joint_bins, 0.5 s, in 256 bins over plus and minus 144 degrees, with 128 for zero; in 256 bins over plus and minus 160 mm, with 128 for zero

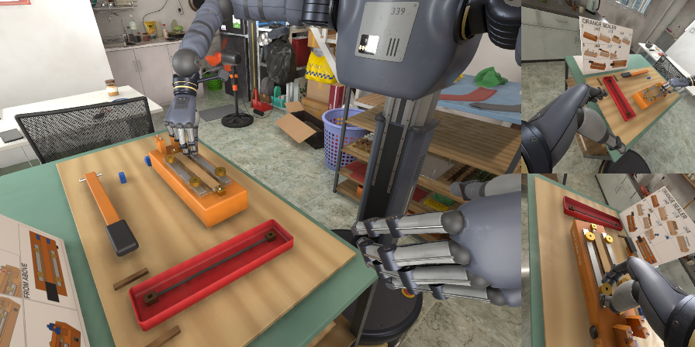R joints 99 68 -123 109 94 -30 -13, 495 -273 99, 0 -1 -100, 68 73 -1, 19, tips 15 30 124, 24 63 125, 6 64 125, -10 43 56, -22 41 51. L joints 34 51 -7 87 102 -89 20, 517 298 256, -36 -74 -57, -93 31 18, 96, tips 15 12 123, 21 -106 124, 4 -106 125, -13 -107 122, -28 -104 102. Torso joints 729. Base. Camera 766 371 441, -52 -67 -54, -78 63 -3

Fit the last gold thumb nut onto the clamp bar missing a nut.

120 129 136 137 88 115 187 11 129 128 128 128 128 128 128 128 128 128 128 128 128 128 128 128 128 128 128 128 128 128 255 128 128 128 128 128 128 128 128 128 128 128 128 128 128 128 128 128 128 128
